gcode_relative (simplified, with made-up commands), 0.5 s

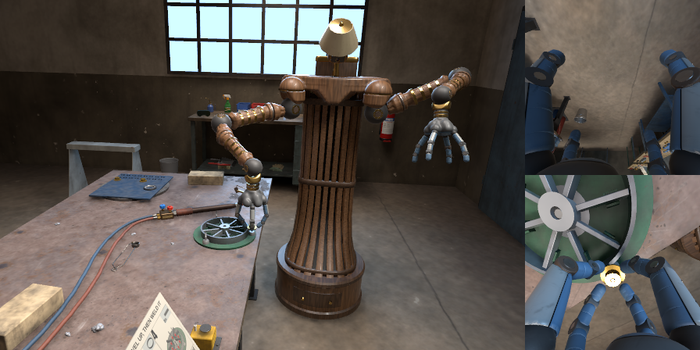R 689 -333 815, 0 0 -100, -22 98 0, 43, tips 0 -32 179, 32 0 179, 0 31 179, -31 0 179. L 551 480 1162, 32 4 -95, -75 62 -23, 195, tips 0 110 179, 110 0 179, 0 -110 179, -110 0 179. Base. Camera 2228 -8 1571, -94 -17 -31, -19 98 3

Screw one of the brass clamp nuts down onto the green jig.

T1 G91 G1 X-0.5 Y-0.1 Z0.0 A0.1 B0.2 C51.2 S43.5
